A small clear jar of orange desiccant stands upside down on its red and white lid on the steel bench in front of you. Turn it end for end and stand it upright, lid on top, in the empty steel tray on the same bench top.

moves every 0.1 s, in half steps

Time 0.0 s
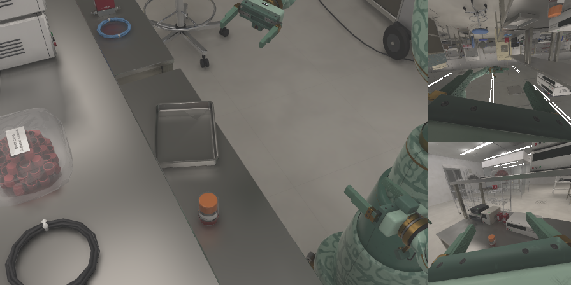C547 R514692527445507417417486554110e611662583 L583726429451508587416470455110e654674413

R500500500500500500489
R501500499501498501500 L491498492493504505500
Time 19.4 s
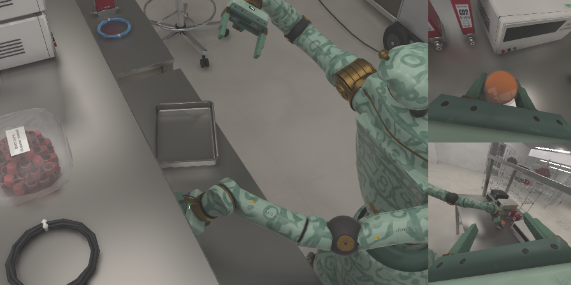C547 R513696519480524405415448505099e564736598 L465783437430571508511500599055e573754415

L503500500500500500490
hold
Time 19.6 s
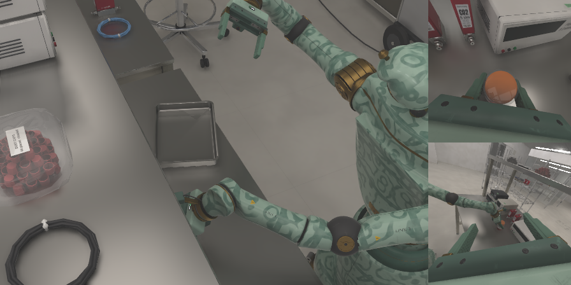C547 R513696519480524405415448505099e564736598 L465783437430571508511500599055e573755415

L500500500
hold
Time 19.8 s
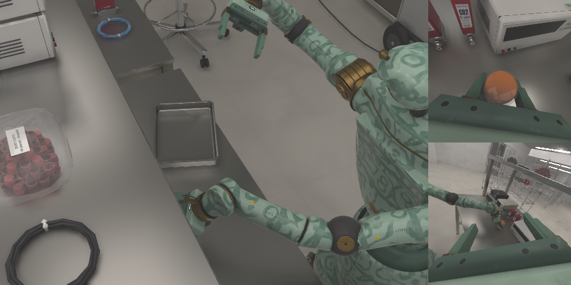C547 R513696519480524405415448505099e564736598 L465783437430571508511500599055e573754415

hold
hold
R506506490501498501500 L504464501503500503500
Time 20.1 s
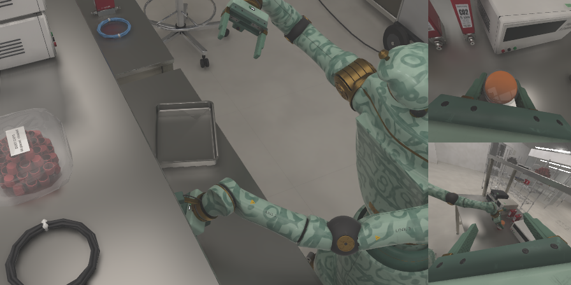C547 R513696519480524405415448505099e564736598 L465783437430571508511500599055e573754415

R511512478503496503500 L510430504510500504500
R516516466502496504500 L516412509526498510500
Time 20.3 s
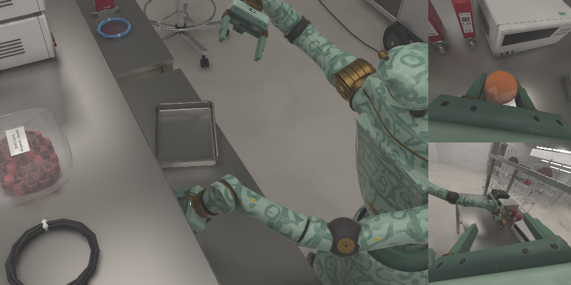C547 R514697517481525405415447503099e564737598 L466776438429570510511497599055e573754414

R520520459503494505500 L523416513542496516500
R523524453504494504500 L528424514549496520500
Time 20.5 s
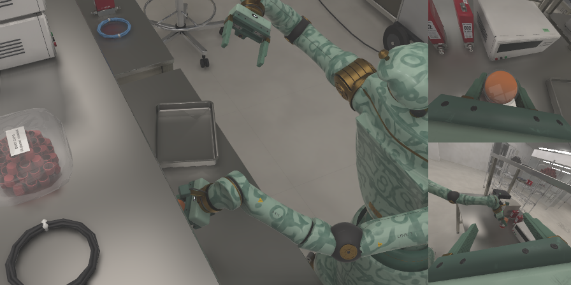C547 R516700513482526405416445501099e564737598 L468768439425564518510484598055e574758411

R524526449506492505500 L532428515552496519500e524554470
R522528448505492507500 L538432515552496519500e527558478
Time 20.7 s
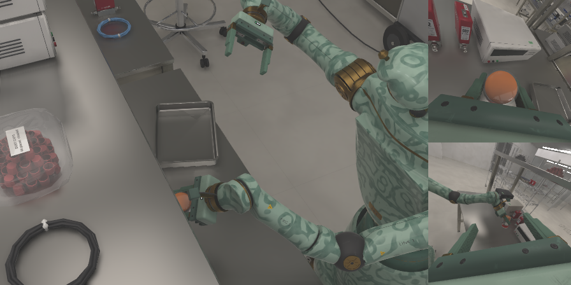C547 R518702507484527405417444498099e563736598 L471761441421555527510467594055e577763408

R522528448505492507500 L545434516552496519500
R524528446506492505500 L552436517554496521500
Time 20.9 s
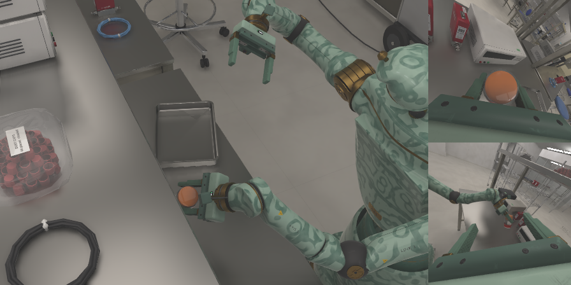C547 R520706501486529405419442494099e562735597 L476754442417544535511451587055e580769407

R524528446506490505500 L558436519554496521500
R522528445506490508500 L564440519554496521500e543562511
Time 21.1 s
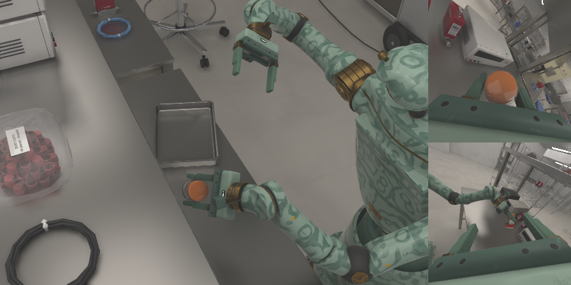C547 R522708496489531405420441490099e561733597 L481748444414530541514437576055e584776408

R521528446506490508500 L569440518552496519500e544556504
R519528448506490508500 L576442519552496519500e549558517
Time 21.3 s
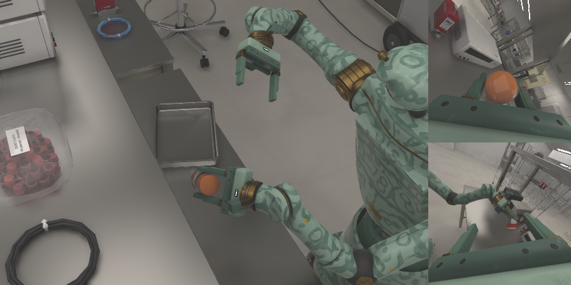C547 R524712490491532406422438486099e560730596 L488742446411517543517425564055e588782408

R519528448507488507500 L583444520554498521500e554558524
R515526452509488508500 L591446521554498521500e560560534
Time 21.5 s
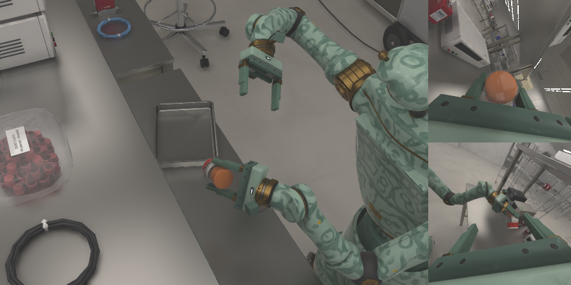C547 R526715485494535406425437481099e558726595 L496737448410502544522416549055e594788411

R513522455508490509500 L596450521551496521500e562556539
R510520461506490508500 L601452522545496518500e564550543
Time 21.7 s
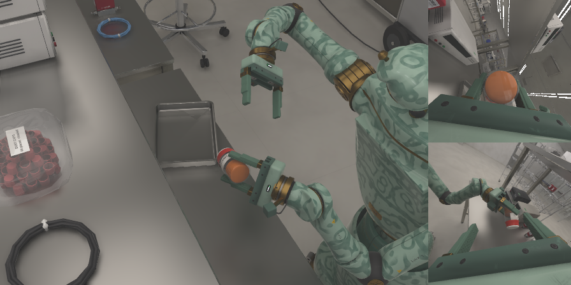C547 R527717480497538407428435476099e555722593 L506732450410489542527410534055e600794415

R509518465505490507500 L602456523539498516500e560540537
R507514471505492507500 L592464520526498510500e547528534
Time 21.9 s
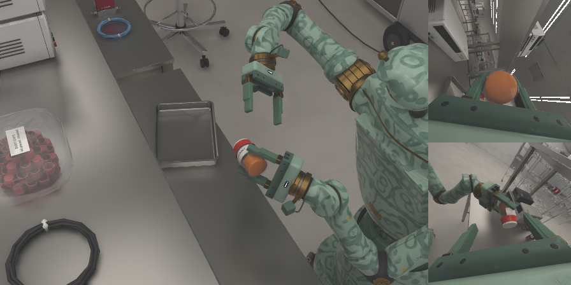C547 R528719476499539408430434472099e553718591 L516728452410478539532408521055e606798419

R506510478505494507500 L572474515514500505500
R503506487504496504500 L540486509506500502500
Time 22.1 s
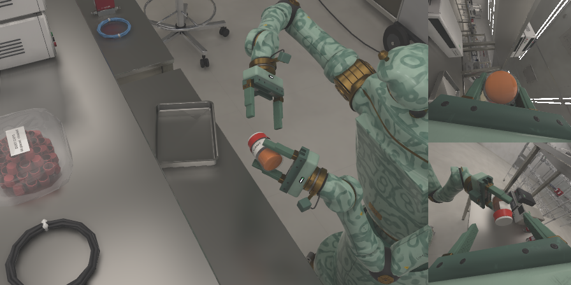C547 R528720473500541409432433470099e552716589 L524725454411474537533407516055e610800422

R501502496501498501500 L514494505
hold
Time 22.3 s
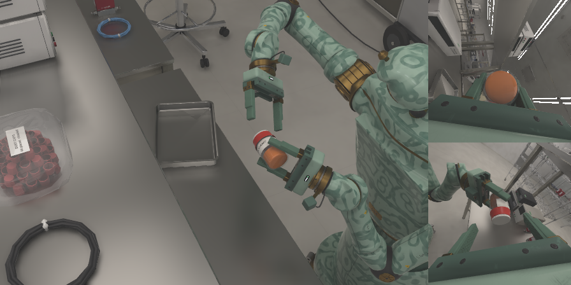C547 R528721473501542409433433468099e551715589 L526725454411474537534407516055e611800423

hold
hold
hold
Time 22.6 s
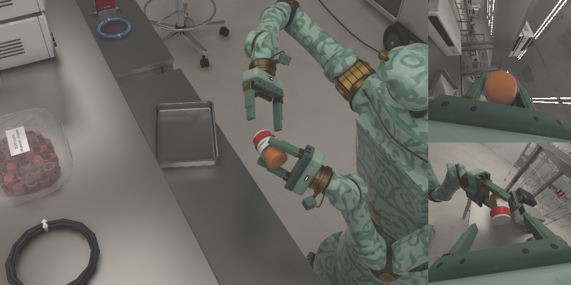C547 R528721473501542409433433468099e551715589 L526724454411474537534407516055e611800423

R503498500
R503496500
hold
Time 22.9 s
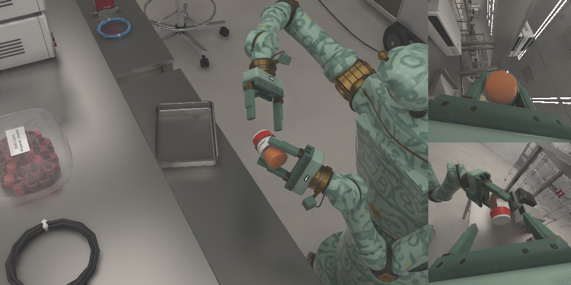C547 R529721473501542409433433468099e552715589 L526724454411474537534407516055e611800423

R501498501
hold
hold
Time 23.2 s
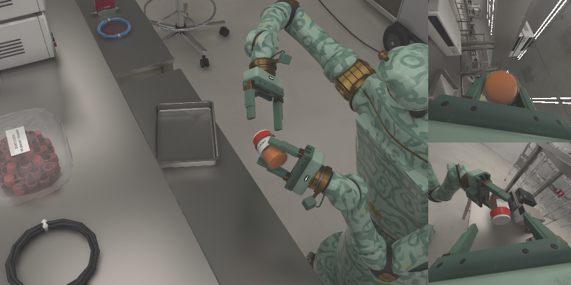C547 R529721473501542409433433468099e552715589 L526724454411474537534407516055e611800423

R504512469
R503524439
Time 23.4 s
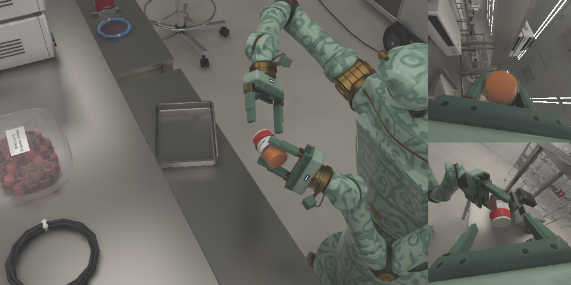C547 R529722469501542409433433468099e551714588 L526724455411474537534407516055e611800423

R504530423
R503530428500500500485
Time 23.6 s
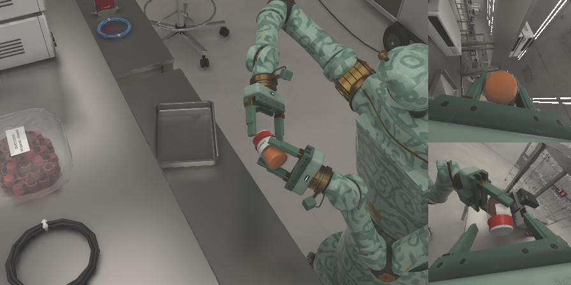C547 R529725461501542409433433468097e547708583 L526724454411474537534407516055e611800423

R503524442
R502518459
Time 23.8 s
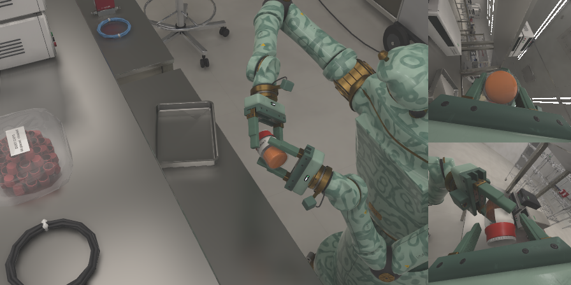C547 R529728455501542409433433468084e543704577 L526724454411474537534407516055e611800423

R502510480
R501502493
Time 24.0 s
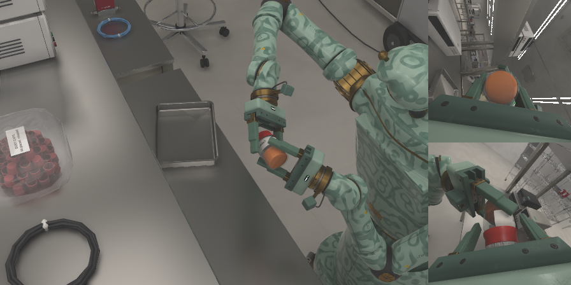C547 R529729454501542409433433468084e542702575 L526724454411474537534407516055e611800423

hold
R503498500500500500460
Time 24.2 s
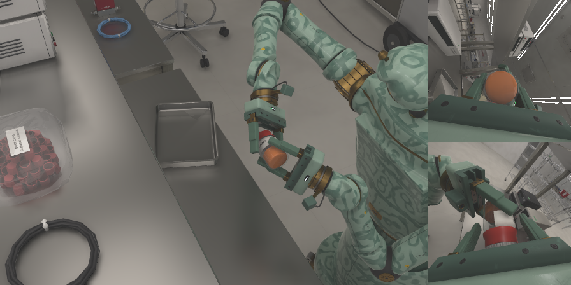C547 R529729454501542409433433468082e542702574 L526724454411474537534407516055e611800423

R501498501500500500460
R501498501500500500460
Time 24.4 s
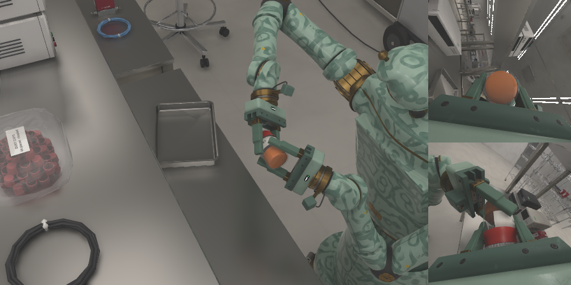C547 R529729454501542409433433468055e542702575 L526725455411474537534407516055e611800423

R501500501500500500490
R501500501500500500490
R501500501500500500490
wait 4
L501498499500500500538
